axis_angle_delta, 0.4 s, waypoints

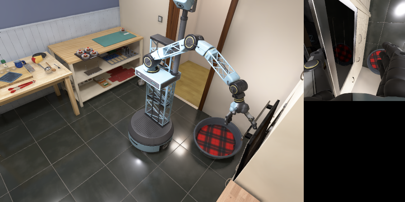R 116 951 1161, -1 41 -91, 2 -91 -41, 152, tips 0 -93 174, 30 86 178, 0 86 178, -30 85 178. Base. Camera 1187 1099 2085, -55 -51 -66, -72 69 5

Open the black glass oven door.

position: 0.1 -7.9 -3.8; rotation: 1.00 0.02 0.04 6.9; gripper: 13.5; thumb: 0.0 1.5 0.5; middle: 0.0 -0.1 0.0; ring: 0.0 0.0 0.0
base: 0.0 0.0 0.0
